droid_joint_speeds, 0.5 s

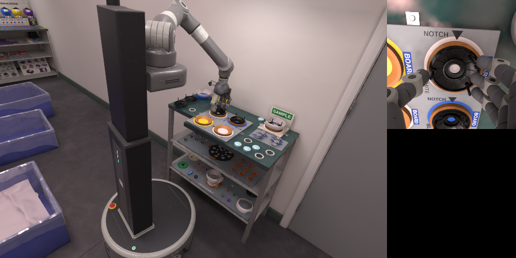R joints -50 75 -52 108 70 58 -78, 547 63 61, 0 0 -100, 98 20 0, 68, tips 0 -49 176, 30 48 178, 0 43 178, -30 48 178. Torso joints 929. Base. Camera -406 -824 674, 55 65 -53, 79 -60 9

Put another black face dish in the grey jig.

[-0.21, -0.16, -0.02, 0.03, -0.17, -0.02, -0.18, 0.46, 0.000, -0.008, 0.000, 0.000, 0.003, 0.000, 0.000, 0.014, 0.000, 0.000, 0.003, 0.000, -0.003, 0.000, 0.000, 0.000]
